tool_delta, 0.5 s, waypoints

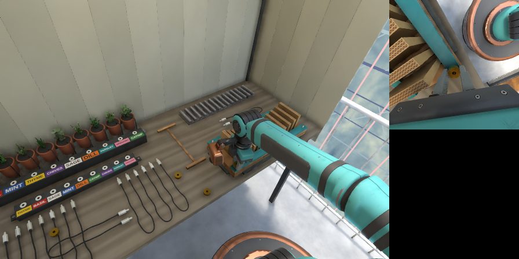R 190 737 553, 0 100 0, 27 0 -96, 26. Base. Camera 805, 2 70 71, 100 -3 0

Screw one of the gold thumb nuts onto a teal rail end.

R500501503500500519475 B500500500
